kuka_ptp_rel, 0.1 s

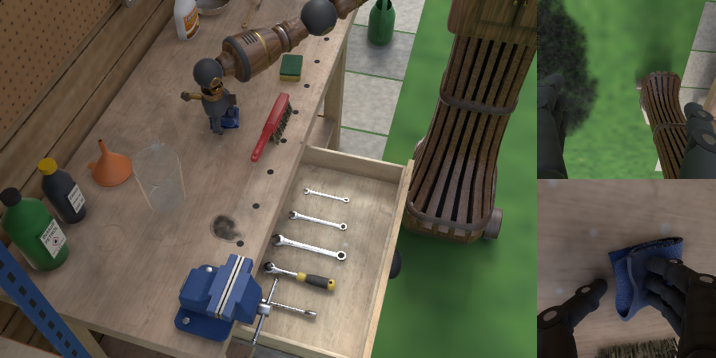R joints 47 46 33 19 -99 129, 488 -721 185, -22 -5 -97, -95 -22 23, 41, tips 0 -31 145, 23 29 147, 0 28 146, -23 29 146. L joints -10 141 120 -47 58 -68, 435 370 454, 0 0 -100, 0 -100 0, 126, tips 0 76 145, 23 -74 147, 0 -74 147, -23 -74 147. Torso joints 791. Camera 1517 -175 1350, -58 -23 -78, -32 95 -5

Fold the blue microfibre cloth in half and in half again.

R: PTP_REL {A1 0.50, A2 -0.21, A3 -0.64, A4 -0.42, A5 0.27, A6 -0.10}
R: GRIP(40.9)
